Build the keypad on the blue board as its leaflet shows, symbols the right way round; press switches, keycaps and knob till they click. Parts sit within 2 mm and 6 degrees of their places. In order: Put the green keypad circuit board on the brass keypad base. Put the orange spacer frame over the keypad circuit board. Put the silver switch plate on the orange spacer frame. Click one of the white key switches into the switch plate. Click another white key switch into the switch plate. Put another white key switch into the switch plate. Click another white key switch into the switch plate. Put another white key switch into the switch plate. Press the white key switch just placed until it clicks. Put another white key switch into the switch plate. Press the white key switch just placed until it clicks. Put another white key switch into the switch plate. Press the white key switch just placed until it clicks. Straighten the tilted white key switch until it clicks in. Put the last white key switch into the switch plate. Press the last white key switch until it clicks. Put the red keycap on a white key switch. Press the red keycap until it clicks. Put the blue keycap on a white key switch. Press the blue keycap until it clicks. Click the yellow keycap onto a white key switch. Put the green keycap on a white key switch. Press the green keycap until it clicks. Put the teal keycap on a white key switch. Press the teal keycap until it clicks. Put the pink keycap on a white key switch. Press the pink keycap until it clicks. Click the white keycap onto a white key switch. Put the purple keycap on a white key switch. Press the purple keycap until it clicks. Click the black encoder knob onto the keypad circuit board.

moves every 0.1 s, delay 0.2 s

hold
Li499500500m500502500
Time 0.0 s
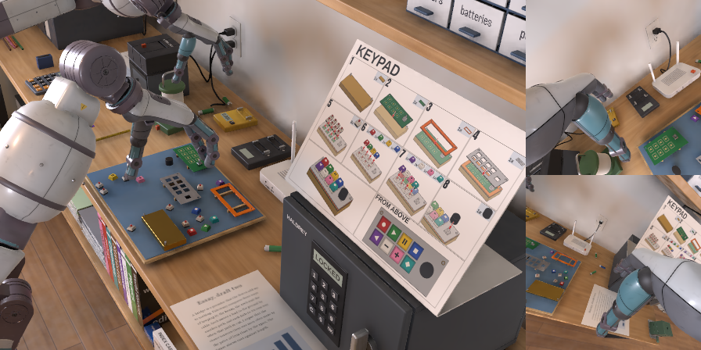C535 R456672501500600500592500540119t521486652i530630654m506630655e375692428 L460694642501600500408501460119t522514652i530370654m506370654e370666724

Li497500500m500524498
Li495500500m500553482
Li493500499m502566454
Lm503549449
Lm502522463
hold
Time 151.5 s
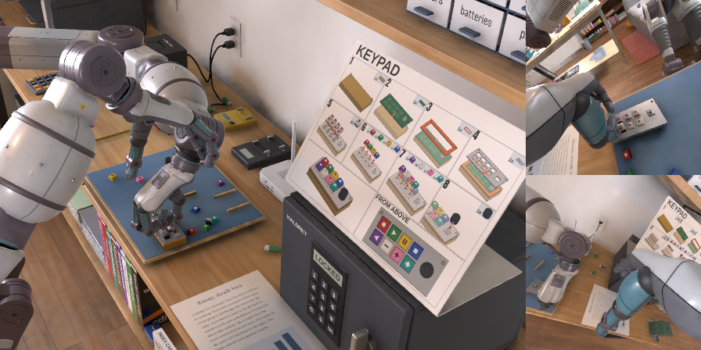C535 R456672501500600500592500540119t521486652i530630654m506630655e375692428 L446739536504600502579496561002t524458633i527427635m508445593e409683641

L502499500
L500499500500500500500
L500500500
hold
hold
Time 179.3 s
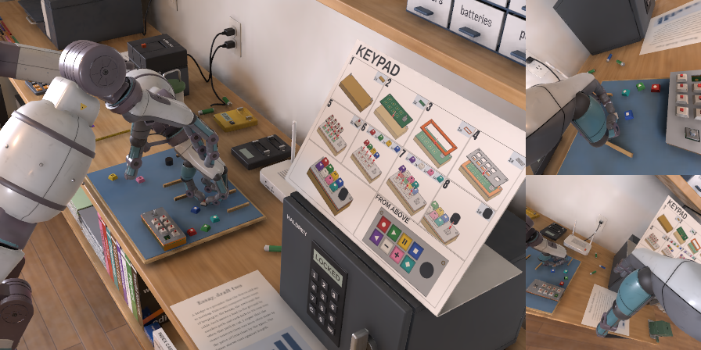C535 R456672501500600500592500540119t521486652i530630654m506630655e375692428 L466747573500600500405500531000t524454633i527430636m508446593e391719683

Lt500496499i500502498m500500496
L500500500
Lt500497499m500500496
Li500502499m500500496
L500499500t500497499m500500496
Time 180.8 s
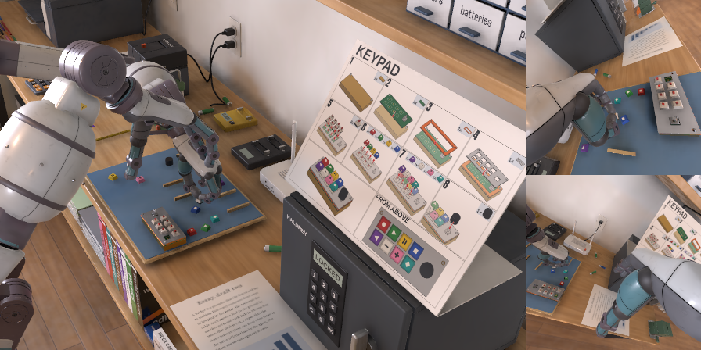C535 R456672501500600500592500540119t521486652i530630654m506630655e375692428 L462740567500600501422500563000t524452633i528433635m508445583e393712683

L492492483499528501500t501496498i501504498
L492495483499528501500t501495498m500500497
L492498482500528500500
L492500482500528500500i501505498m500500499
L492500481500527501500e510494477
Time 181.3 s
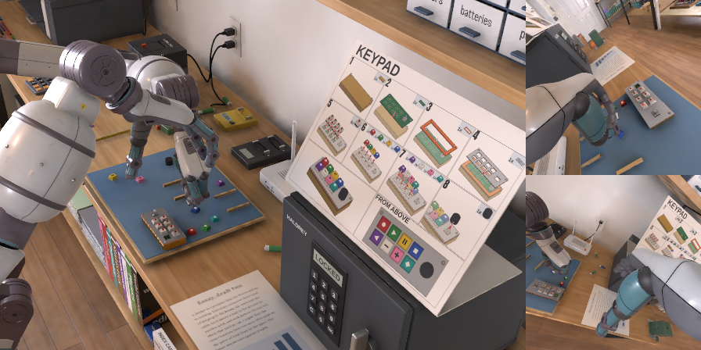C535 R456672501500600500592500540119t521486652i530630654m506630655e375692428 L458736558500600501459499591000t524452633i528433635m508444580e396711678

L492500482500527501500e512482479
L492500482500528501500e514472479
L491500482500528500500e514468478
L492500482500527500500e513469475
L492499483500527501500e512469472
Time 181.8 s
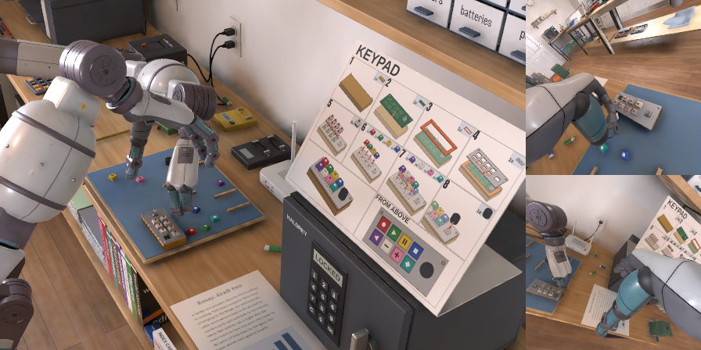C535 R456672501500600500592500540119t521486652i530630654m506630655e375692428 L454736548500600501510499599000t525452633i528434635m508444579e402704666

L492500483500527501500e512469467
L492502483500527500500e509476465
L492503483501525500500e506489463
L494505486501521500500e504498466
L495506489501517500500e502501472
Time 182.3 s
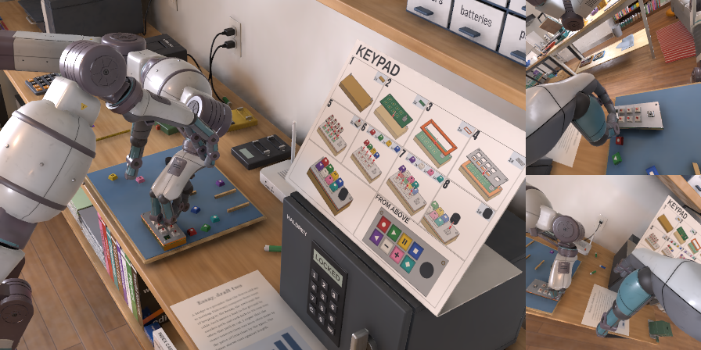C535 R456672501500600500592500540119t521486652i530630654m506630655e375692428 L449736539501600501558499581000t525452633i528434635m508444579e408688651

L497505493500511500500e501501481
L498504495500507500500
hold
L499501499
hold
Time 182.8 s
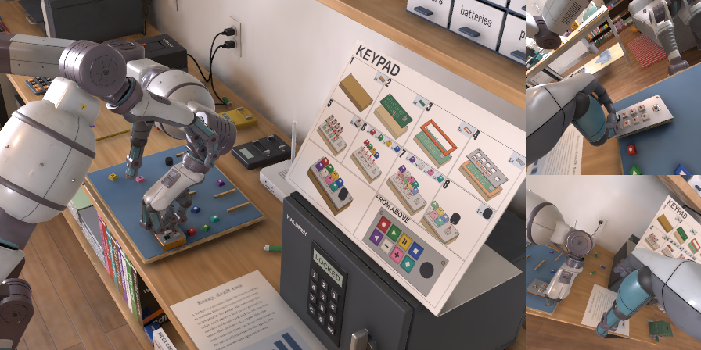C535 R456672501500600500592500540119t521486652i530630654m506630655e375692428 L447739533501600501578499562000t525452633i528434635m508444579e409688638

hold
L500501500501499500500
L500502500502498500500
L500503499
L500504499
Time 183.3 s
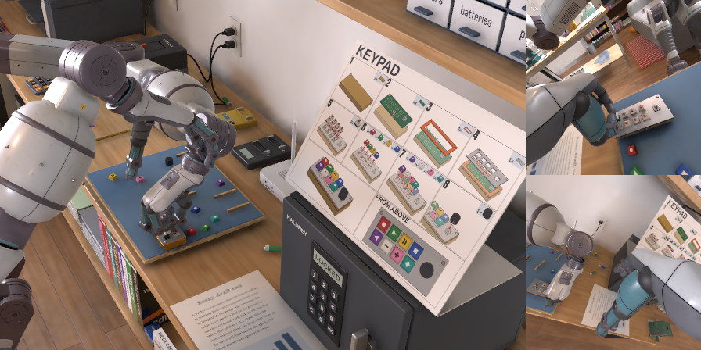C535 R456672501500600500592500540119t521486652i530630654m506630655e375692428 L446739533501600501578498562000t525452633i528434635m508444579e409688638

L500505500500499500500
L500505500
L500504500
L500503500
hold
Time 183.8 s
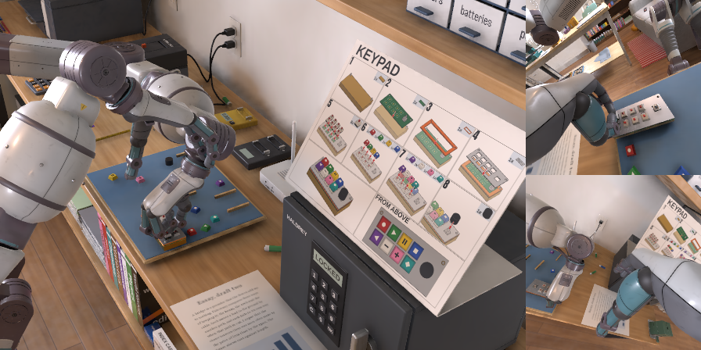C535 R456672501500600500592500540119t521486652i530630654m506630655e375692428 L446742533501600503577497564000t525452633i528434635m508444579e408689637

hold
hold
L500499500t500497499i500503499
Lt500500499i500501500
L500498500t500501500i500499500
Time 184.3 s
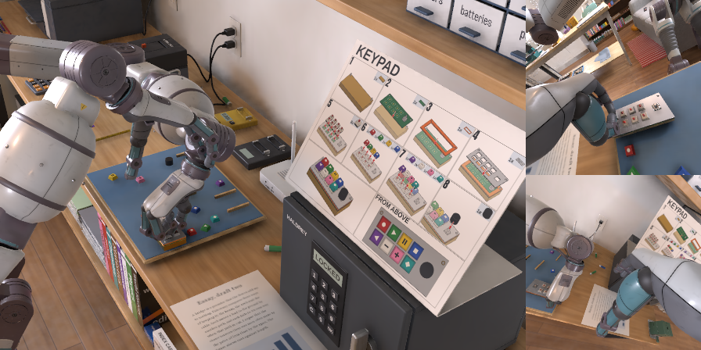C535 R456672501500600500592500540119t521486652i530630654m506630655e375692428 L446742533501600503577497564000t525452633i528434635m508444579e408690637

L500497500t500501500
L498497498501500498500t500502500i500496500m500501503
L495498496502500497500t500506500i499493500m500501507
L491500494503500496500t500509500i498490500m500500507
L490501493503500495500t500509500i498491500m500500508
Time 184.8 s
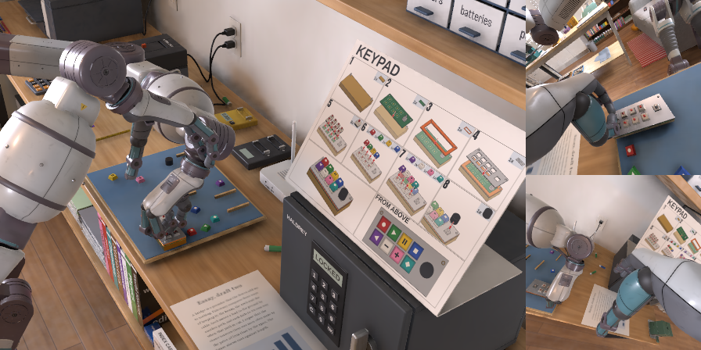C535 R456672501500600500592500540119t521486652i530630654m506630655e375692428 L446741533502600503577496564000t524453633i528432635m508445579e409689637

L493501495502500496500t500505500m500500507
L497500498501500498500e501494500
L500502500
L500504500m500500502
L500507500
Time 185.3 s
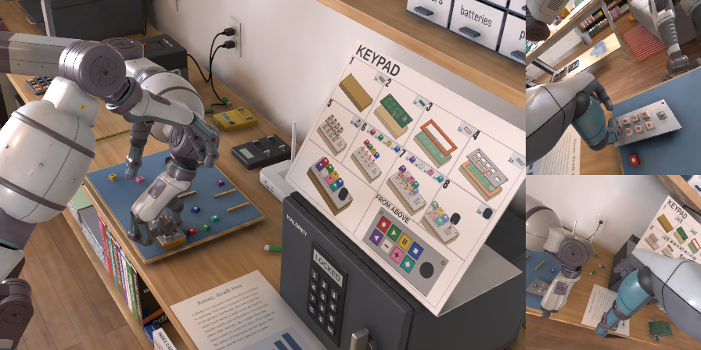C535 R456672501500600500592500540119t521486652i530630654m506630655e375692428 L443741530509599508576488563009t524463633i526421636m508446591e409686637

L500507500
L500509500
L500511500
L500512500t500500503
L500512500t500500503
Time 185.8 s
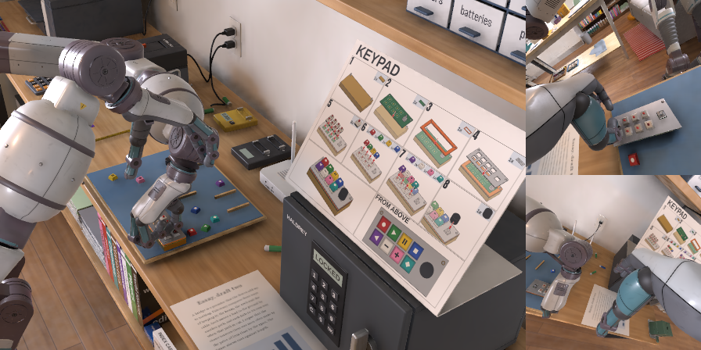C535 R455671501500600500592500540119t521486652i530630654m506630655e375692428 L443743531510599508576488564009t524463632i526421636m508446593e409687637

L499512499
Lt501500504
hold
Lt501500505
L500512499t501501506i500499500
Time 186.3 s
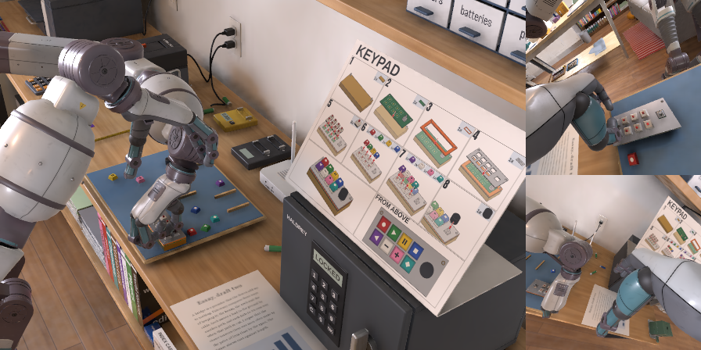C535 R455671501500600500592500540119t521486652i530630654m506630655e375692428 L443743531511599508576487564009t524463631i526421636m508446593e409687637

L500508499t501502506
L500504500
L500500500t501502505
L501498501e500497501
L502497502499497501500
L504498503499493501500t501502501
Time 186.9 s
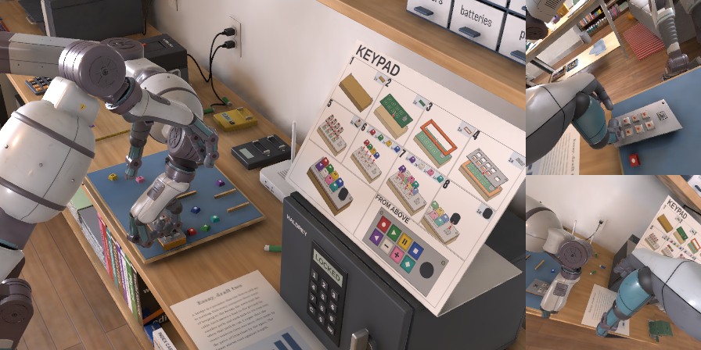C535 R456672501500600500592500540119t521486652i530630654m506630655e375692428 L443742530510599508576487563010t524463635i526420636m508446593e409687637

L507498505499486501500t500501499
L511497508499479502500
L514496511498472502500t499499497e498497531
L516497512497467501500e497495536
L517498514497464500500e495494539
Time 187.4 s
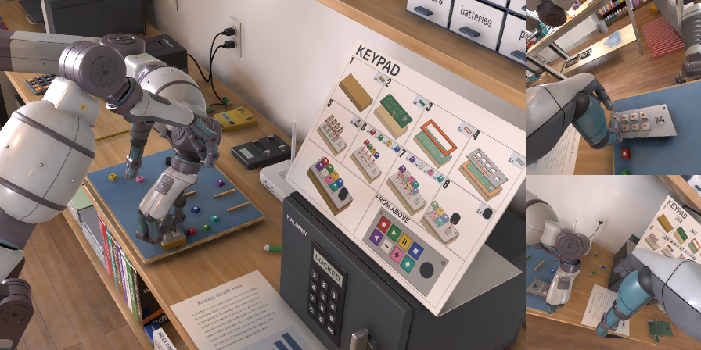C535 R456672501500600500592500540119t521486652i530630654m506630655e375692428 L446740533505599509558490581012t525465636i526420636m508446593e409686643

L517500514496463500500t500500499e494492538
L517500513496463500500e493488537
L517500513496464500500e493483533
L516503514497464499500e493491528
L515504513497465498500e493499524
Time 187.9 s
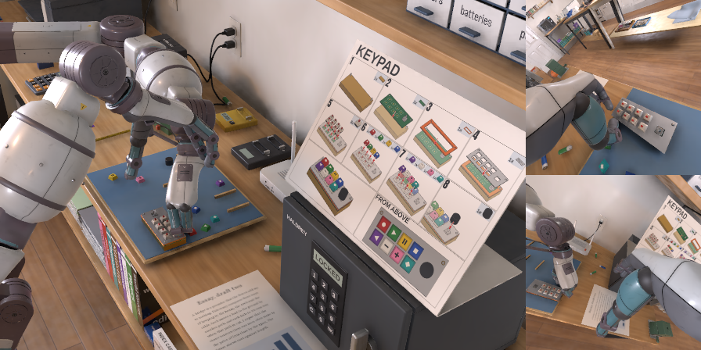C535 R456672501500600500592500540119t521486652i530630654m506630655e375692428 L455740540499600506495494600011t524464633i526420636m508446593e406681661

L513506511497469498500
L511507509498475498500
L508506506499483498500
L504504503499490499500
L502502502500495499500
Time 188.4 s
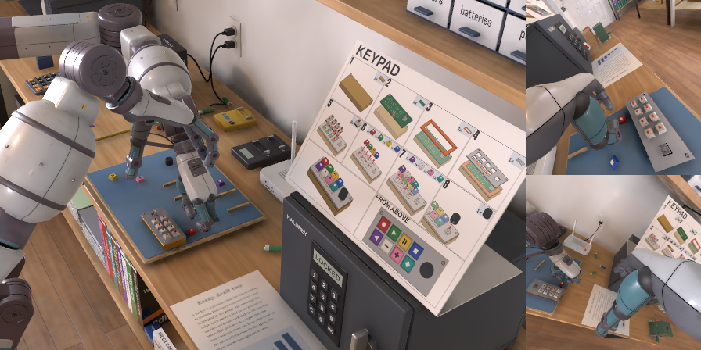C535 R456672501500600500592500540119t521486652i530630654m506630655e375692428 L463743545499600500443499582011t524464633i526420636m508446593e404677672

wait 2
L500500500500500500500
hold
L499501500
L497501499500501500500
L494502498
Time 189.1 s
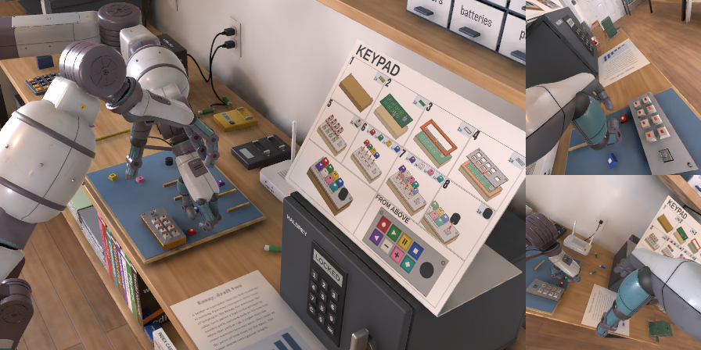C535 R456672501500600500592500540119t521486652i530630654m506630655e375692428 L463743546500600500437500578011t524464633i526420636m508446593e403677672

L493503498500502500500e500499500
L494507498
L496508498
L497510499
L499509500
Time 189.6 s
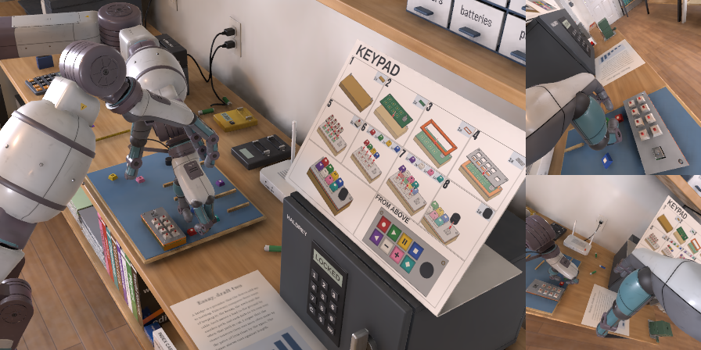C535 R456672501500600500592500540119t521486652i530630654m506630655e375692428 L461745545500600500439500579011t524464633i526420636m508446593e403677673

L500508500
L500506500
hold
hold
hold
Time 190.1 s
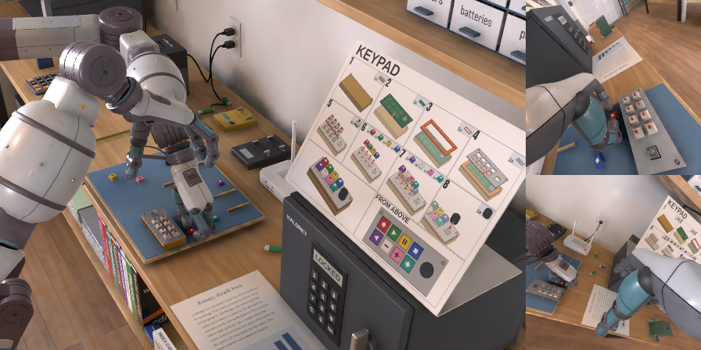C535 R456672501500600500592500540119t521486652i530630654m506630655e375692428 L460749545500600500439500579011t524464633i526420636m508446593e403680672

Lt500497500i500504500
Lt500496500i501505500
Lt500496500i501505500
Lt500497500i501506500
Lt500498500i500505500
Lt500497500i500505500
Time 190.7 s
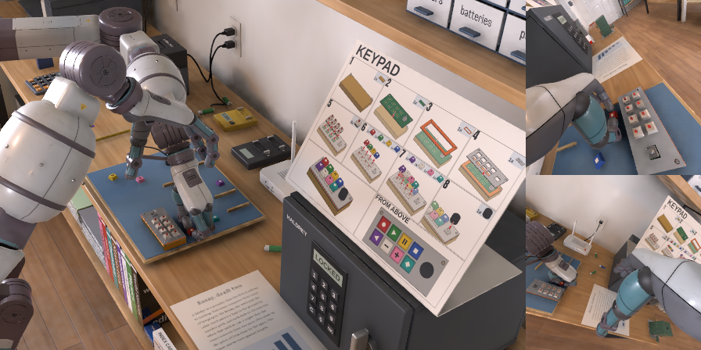C535 R456672501500600500592500540119t521486652i530630654m506630655e375692428 L460749545500600500439500579005t524461633i527424636m508446593e403680673

Lt500500499i500502499
Lt500498498i501503497m500500497
L500500500m500501496
L500498500t501495498i501505498
L500497500m500500496
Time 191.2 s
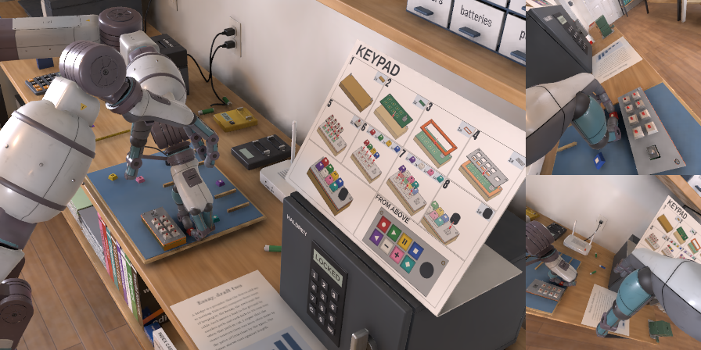C535 R456672501500600500592500540119t521486652i530630654m506630655e375692428 L460749545500600500439500579003t524460633i527428636m509446591e403680673

L500496500m500500496
L500494500m500500496
L500491500m500500496
L498488498e501490499
L496486496m500499497e501488498
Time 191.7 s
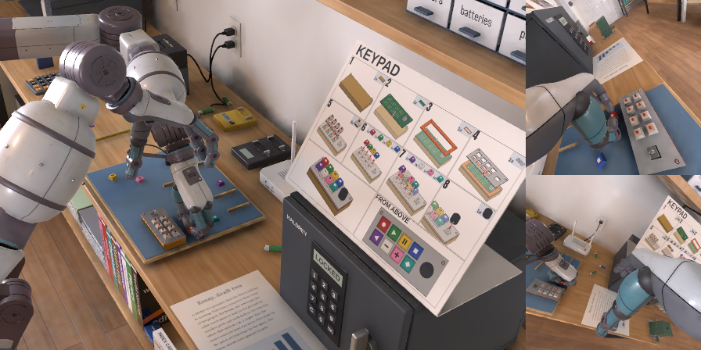C535 R456672501500600500592500540119t521486652i530630654m506630655e375692428 L460747545500600500439500579003t524460633i527428636m509446586e403680673

L491486492e501490497
L484486486e502495494
L478490482e502511493
L477493481e503514490
L481497484500499500500
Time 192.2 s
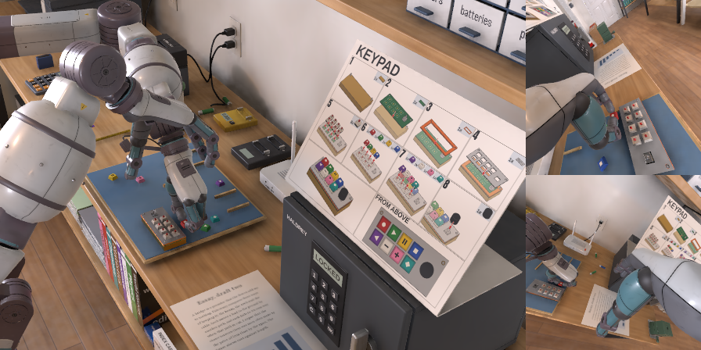C535 R456672501500600500592500540119t521486652i530630654m506630655e375692428 L456740542500600500439500579003t524460633i527428636m509445582e404675671

L487499489
L493500494
hold
hold
hold
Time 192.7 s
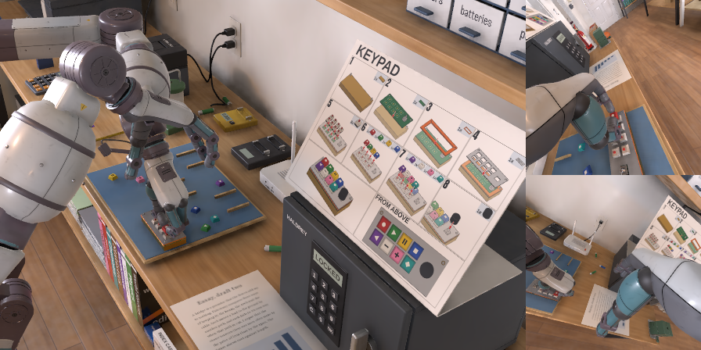C535 R456672501500600500592500540119t521486652i530630654m506630655e375692428 L447739535500600500438500579003t524460633i527428636m509445582e405679668

L501501500500501502500
L501502499499501503500
L501503499499500503500
L502504500499500503500
L501505501
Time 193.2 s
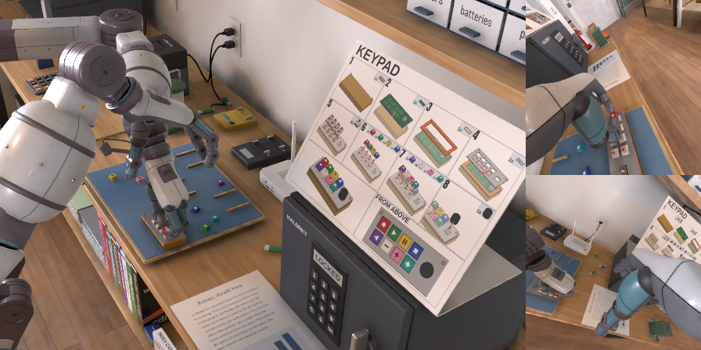C535 R456672501500600500592500540119t521486652i530630654m506630655e375692428 L447739534498600499439499579003t524460633i527428636m509445582e405680668

L500505501
L500504500
hold
L500502500
L500501500
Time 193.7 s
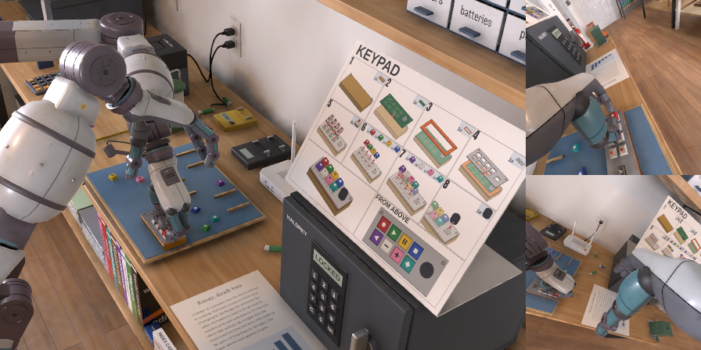C535 R456672501500600500592500540119t521486652i530630654m506630655e375692428 L447741534495600499439498579003t524460633i527428636m509445582e405682667

hold
hold
Lt500497499i500503498m500500499
L500499500t500499500i500501500
L500498500t500501500i500499500m500500501
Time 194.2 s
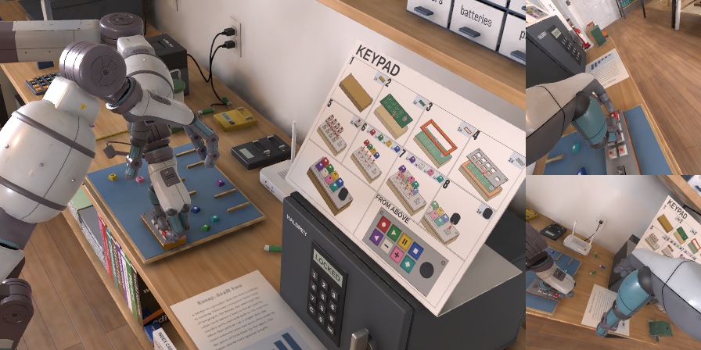C535 R456672501500600500592500540119t521486652i530630654m506630655e375692428 L447742534495600499439498579003t524460633i527428636m509445582e405682668

L501497500m500500501
L501497500t500502500i500498500
L500497500t500503500i499495500m500500504
L500497499t500504500i499493500m500501507
L502496497501500499500t500502499i499495499m500500507
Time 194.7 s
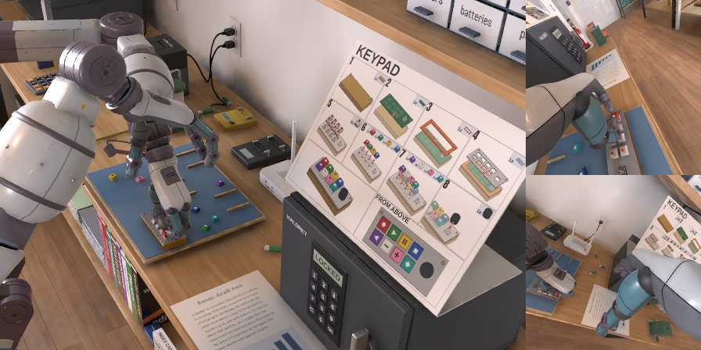C535 R456672501500600500592500540119t521486652i530630654m506630655e375692428 L448740534495600499439498579006t524462634i527427636m509445582e405681667

L504497494501500498500t500499500m500500506
L505497491501500497500m500500504
L505498492501500497500m500500503
L503499495500500498500e501495496
L501500498
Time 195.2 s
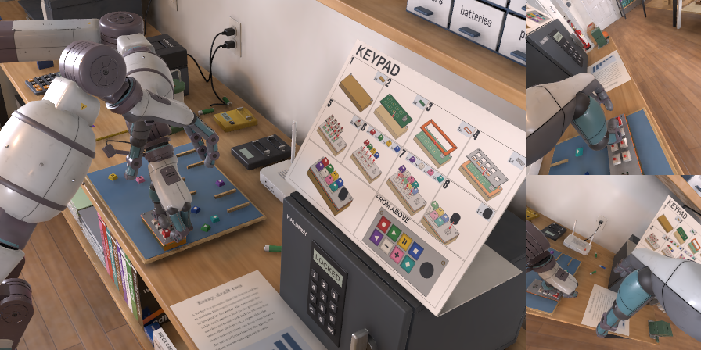C535 R456672501500600500592500540119t521486652i530630654m506630655e375692428 L449739532498600500439499579010t524463633i526421635m509446591e406680665

L500500499
hold
hold
L500503500
L500505500
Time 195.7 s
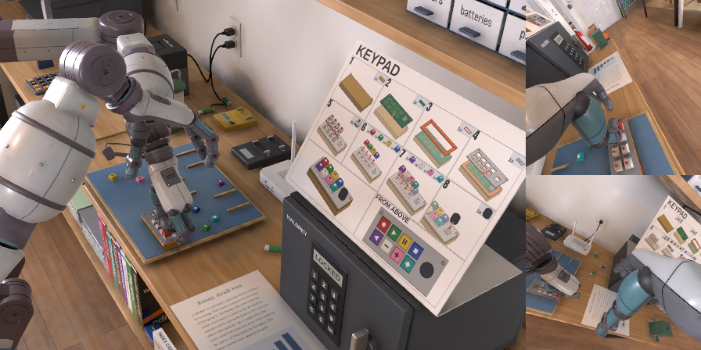C535 R456672501500600500592500540119t521486652i530630654m506630655e375692428 L450739530499600500439500579009t524463634i526421635m509446593e406679663

L500507500
L500508500
L500508500e500508499
L500509500e499514500
Le499512501
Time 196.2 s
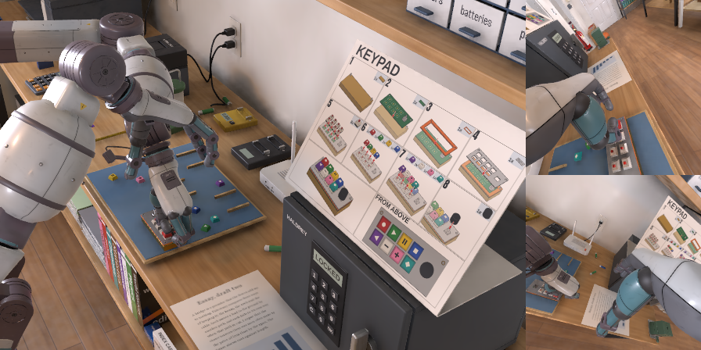C535 R455671501500600500592500540119t521486652i530630654m506630655e375692428 L450741530499600500439500579008t524462632i526421635m509446593e406680663

L501508500t500502502
hold
Lt500502503
L501507500t501503504i500499500
L501504500
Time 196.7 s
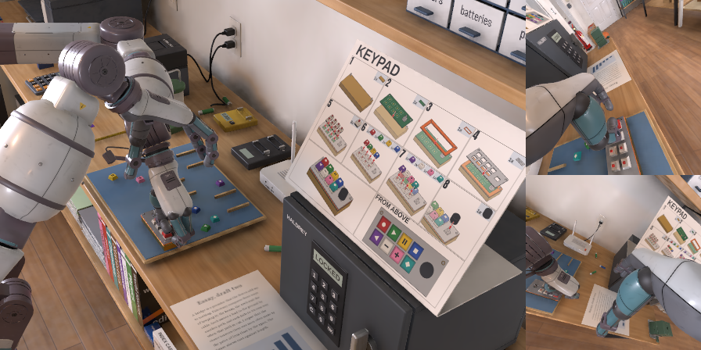C535 R455671501500600500592500540119t521486652i530630654m506630655e375692428 L450741530499600500439500579009t524462631i526421635m509446593e406683663

L501500500t501503504
L500498500t500504504
L500496501
L501495504500503499500
L503495509500508499500t500501500
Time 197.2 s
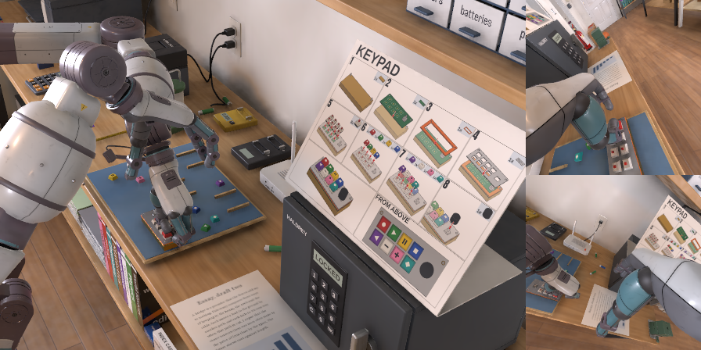C535 R456672501500600500592500540119t521486652i530630654m506630655e375692428 L450740530499600500439500579011t524464635i526420635m509446593e406683663

L507496516500515500500t500498498
L510496523499522501500
L512498529499527501500t500498498
L512500531500529500500
L513502533500531500500
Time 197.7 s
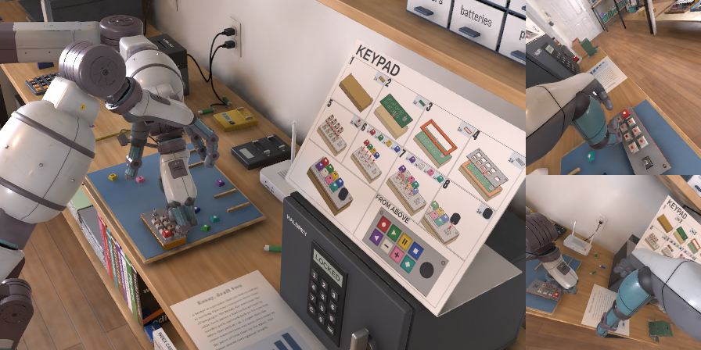C535 R456672501500600500592500540119t521486652i530630654m506630655e375692428 L453738538500600500462500593011t524464634i526420635m509446593e404684669

L514506534500533501500
L514510534500533501500
L512511530500530501500e503501490
L510510524501524501500e505488490
L507507517501516501500e504490492
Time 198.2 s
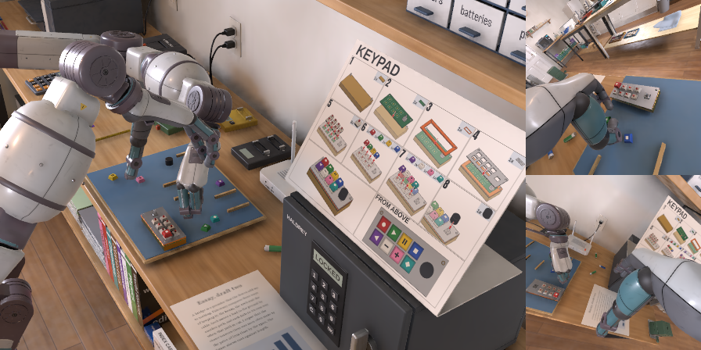C535 R456672501500600500592500540119t521486652i530630654m506630655e375692428 L461741557501600499524501597011t524464633i526420635m509446593e402694670

L504505510501510501500
hold
hold
hold
L499500501
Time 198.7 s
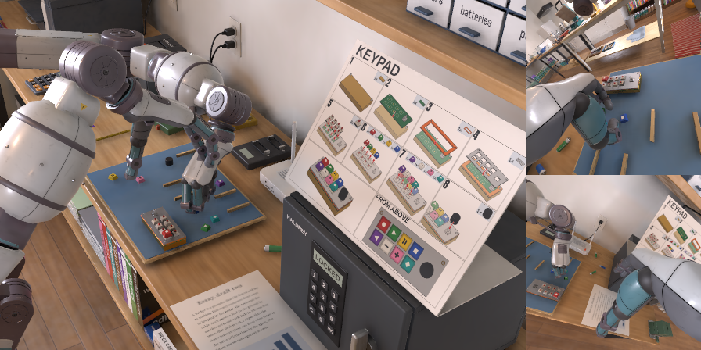C535 R456672501500600500592500540119t521486652i530630654m506630655e375692428 L463743562500600500540501592011t524464633i526420635m509446593e404692668

L498501502
L496502504
L494504505500499500500
L495506505
L496508503
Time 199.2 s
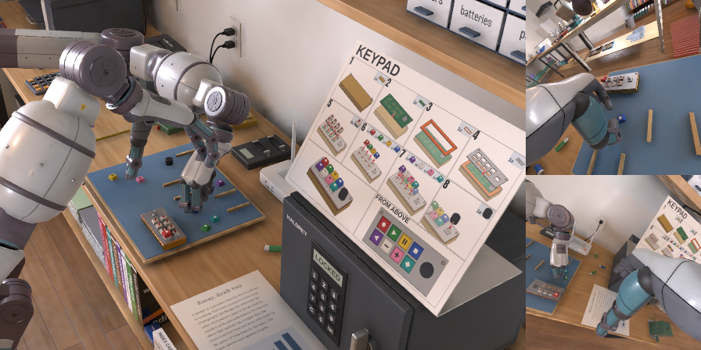C535 R456672501500600500592500540119t521486652i530630654m506630655e375692428 L462744564500600500540500592011t524464633i526420635m509446593e403693669

L498510501
L499510501
L500507501
L500505500
hold
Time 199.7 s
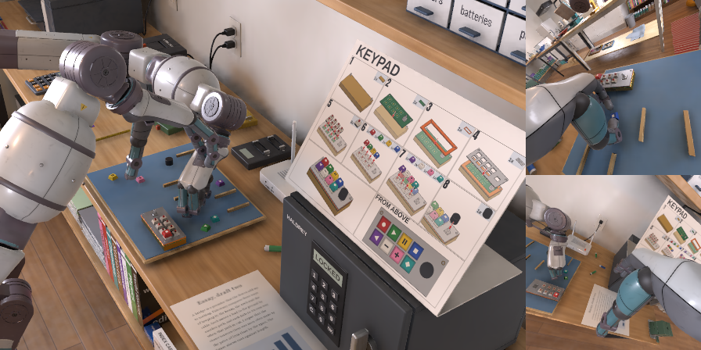C535 R456672501500600500592500540119t521486652i530630654m506630655e375692428 L460748565500600500539500592011t524464633i526420635m509446593e402696672

hold
hold
Lt500498500i500504500
Lt500496500i501505500
Li501505500
Li501505500
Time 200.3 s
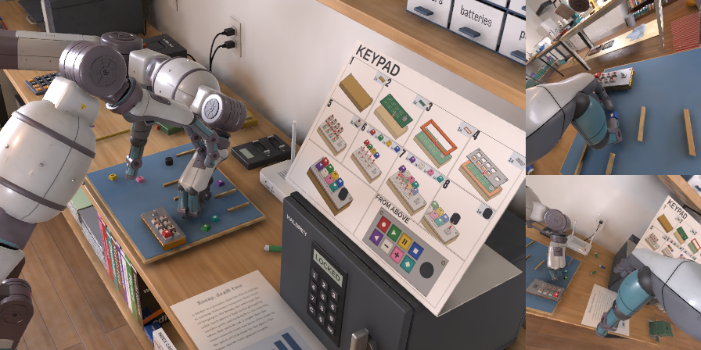C535 R456672501500600500592500540119t521486652i530630654m506630655e375692428 L460749565500600500539500592009t524463633i526421635m509446593e402696671

Lt500498500i500505500
Lt500497500i500505500
Lt500501500i500501500
Lt500499498i501502498m500500499
Lt500497498i501503498m500501496
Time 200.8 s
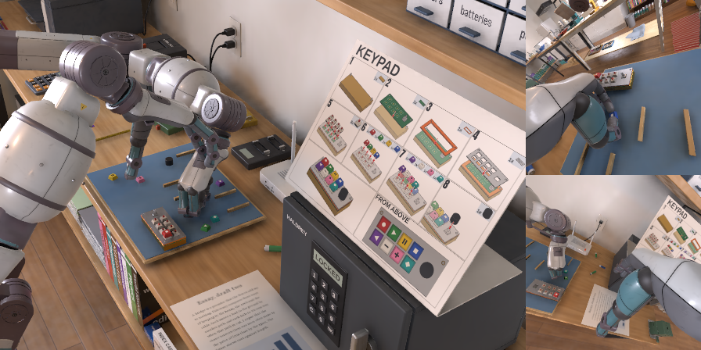C535 R456672501500600500592500540119t521486652i530630654m506630655e375692428 L460749565500600500539500592003t524460634i527427636m509446593e402696671

hold
L500499500t500496499i500504499m500500496
L500498500m500500496
L500497500m500500496
L500496500i501504498m500500496
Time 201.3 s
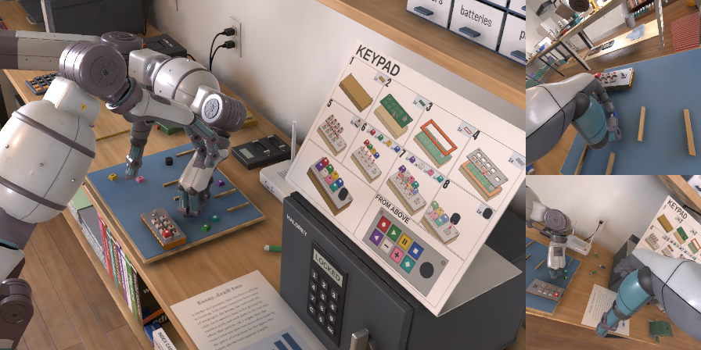C535 R456672501500600500592500540119t521486652i530630654m506630655e375692428 L460749565500600500539500592003t524460633i527427636m509446588e402696671

L499494499e501493501
L497492498500502500500m500499497
L493489494500505499500
L488487489500508500500
L482486484500512500500
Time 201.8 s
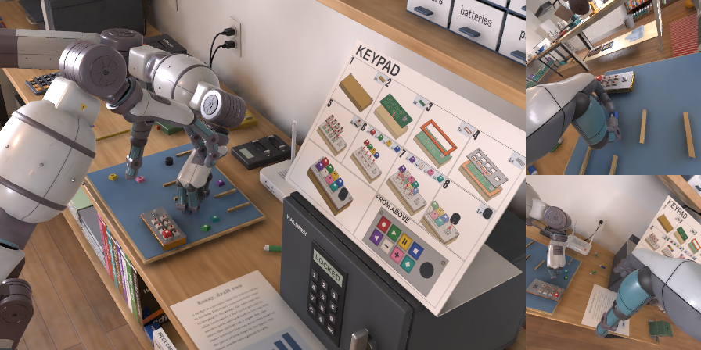C535 R456672501500600500592500540119t521486652i530630654m506630655e375692428 L459746564500600500541500591003t524460633i527428636m509445582e402694671

L476487480500516500500e506493483
L473488477500518500500e507493479
L472490475500518500500e507491477
L474494478501517501500e507485478
L479498482501515501500e506485480
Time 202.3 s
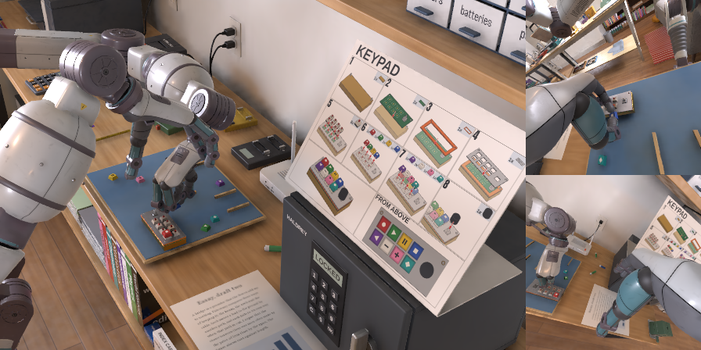C535 R456672501500600500592500540119t521486652i530630654m506630655e375692428 L447739554501600499564500577003t524460633i527428636m509445582e405691665

L485501487500511501500e504492485
L490502492500506500500
L494502496500503500500
hold
hold
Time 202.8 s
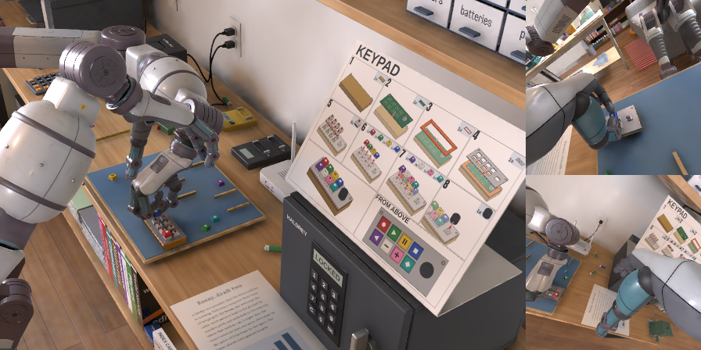C535 R456672501500600500592500540119t521486652i530630654m506630655e375692428 L438739547501600500578499562003t524460633i527428636m509445582e407686656

hold
L500501500500500501500
L500502499500501502500
L500503499
L500504500
L500505501
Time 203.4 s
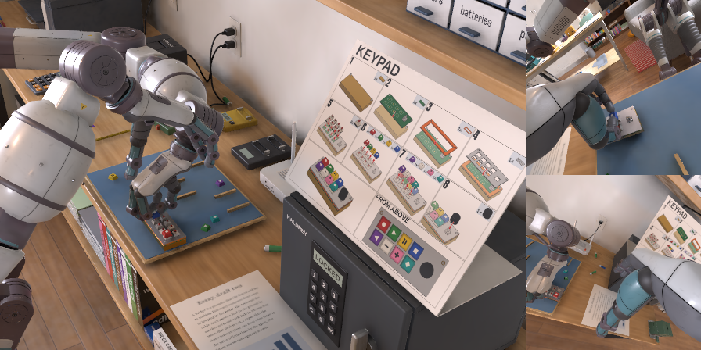C535 R456672501500600500592500540119t521486652i530630654m506630655e375692428 L438739546499600500579501561003t524460633i527428636m509445582e407687654

L500504500
L500503500
L500503500
hold
hold
